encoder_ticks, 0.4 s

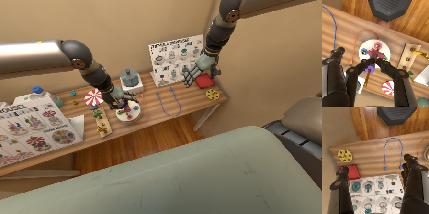R joints -29 137 26 120 -58 27 61, 458 -322 267, 0 0 -100, 0 100 0, 126, tips 0 -75 145, 23 74 147, 0 74 147, -23 74 147. L joints 106 32 -108 116 -69 8 102, 466 98 178, 1 -11 -99, -31 94 -11, 0, tips 0 11 144, 23 -78 145, 0 -7 146, -23 -89 140. Torso joints 718. Base. Camera 120 -19 669, 50 -14 -86, -27 -96 0
1718,3604,2341,3415,1391,2361,2739,126,0,-75,145,23,74,147,0,74,147,-23,74,147,3255,2417,823,3365,1257,2144,3203,0,0,11,144,23,-78,145,0,-7,146,-23,-89,140,718,0,0,2048

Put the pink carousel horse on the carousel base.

1718,3603,2341,3415,1391,2361,2739,126,0,-75,145,23,74,147,0,74,147,-23,74,147,3245,2415,831,3366,1258,2135,3264,0,0,3,141,23,-78,145,0,6,139,-23,-90,139,718,0,0,2048
